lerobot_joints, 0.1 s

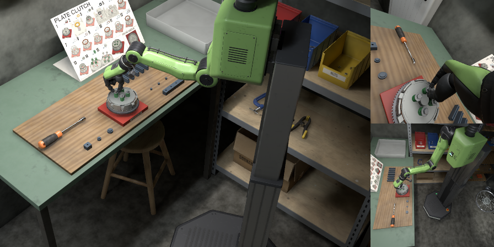R joints 12 2 90 -68 -7, 543 -183 974, -5 -11 -99, 99 8 -6, 2, tips 13 35 124, 16 59 126, 7 45 76, -10 40 69. Torso joints 928. Base. Camera -67 1321 2317, 15 -71 -69, -97 -24 4
{"j1.pos": 11.6, "j2.pos": 2.3, "j3.pos": 90.4, "j4.pos": -68.2, "j5.pos": -6.6, "grip.pos": 2, "thumb_x.pos": 13.2, "thumb_y.pos": 35.2, "thumb_z.pos": 124.0, "index_x.pos": 15.6, "index_y.pos": 59.0, "index_z.pos": 125.9, "middle_x.pos": 6.7, "middle_y.pos": 44.7, "middle_z.pos": 76.0, "ring_x.pos": -9.9, "ring_y.pos": 40.3, "ring_z.pos": 68.8, "t1.pos": 928.5, "forward.pos": 0.0, "left.pos": 0.0, "turn_left.pos": 0.0}

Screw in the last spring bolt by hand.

{"j1.pos": 11.6, "j2.pos": 2.3, "j3.pos": 90.3, "j4.pos": -68.1, "j5.pos": -6.5, "grip.pos": 11, "thumb_x.pos": 14.2, "thumb_y.pos": 28.2, "thumb_z.pos": 125.0, "index_x.pos": 14.8, "index_y.pos": 64.2, "index_z.pos": 126.5, "middle_x.pos": 6.7, "middle_y.pos": 44.6, "middle_z.pos": 75.6, "ring_x.pos": -9.9, "ring_y.pos": 40.3, "ring_z.pos": 68.5, "t1.pos": 928.4, "forward.pos": 0.0, "left.pos": 0.0, "turn_left.pos": 0.0}
